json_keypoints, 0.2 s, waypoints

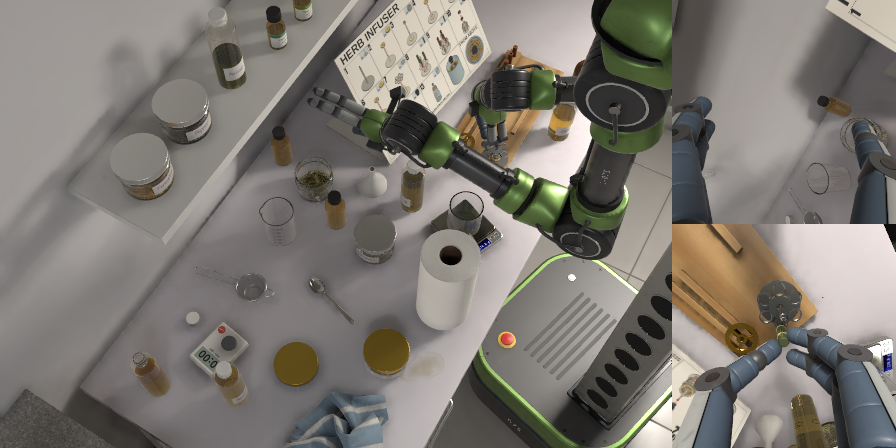R 392 50 108, -8 -2 -100, -94 34 7, 4, tips 0 -11 145, 12 11 147, -12 9 146. L 550 335 305, 92 14 -36, -27 -43 -86, 126, tips 0 75 145, 12 -74 147, -12 -74 147. Base. Camera -200 951 1588, 39 -30 -87, -68 -74 -5
{"right": {"points": [401.6, 51.4, 227.1, 402.8, 45.4, 106.7, 380.4, 53.6, 108.4], "thumb": [0.0, -10.9, 145.0], "index": [11.5, 11.4, 146.6], "middle": [-11.5, 8.9, 146.0]}, "left": {"points": [439.0, 317.8, 347.6, 530.4, 303.0, 241.9, 569.2, 366.5, 367.6], "thumb": [0.0, 75.2, 145.4], "index": [11.5, -74.1, 146.5], "middle": [-11.5, -74.1, 146.5]}, "base": [0.0, 0.0, 0.000]}

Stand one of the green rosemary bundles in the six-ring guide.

{"right": {"points": [403.3, 51.1, 222.9, 401.1, 46.9, 102.5, 381.4, 54.0, 104.5], "thumb": [0.0, -9.5, 144.4], "index": [11.5, 9.2, 145.9], "middle": [-11.5, 9.0, 145.9]}, "left": {"points": [439.1, 318.0, 347.4, 530.5, 303.2, 241.7, 569.4, 366.6, 367.5]}}
